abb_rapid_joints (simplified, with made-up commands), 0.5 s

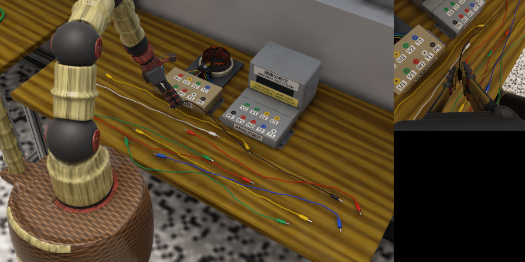R joints -23 32 44 76 -50 39 -67, 615 106 132, 18 -45 -87, -75 -64 17, 10. Torso joints 395. Base. Camera -552 -735 1511, 57 37 -73, 55 -84 1
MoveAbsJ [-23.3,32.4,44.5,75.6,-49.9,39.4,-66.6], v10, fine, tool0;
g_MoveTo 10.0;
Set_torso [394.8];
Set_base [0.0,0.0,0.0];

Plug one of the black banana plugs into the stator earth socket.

MoveAbsJ [-28.7,29.9,54.2,71.3,-85.1,54.5,-41.1], v150, fine, tool0;
g_MoveTo 0.0;
Set_base [-0.1,0.1,0.0];
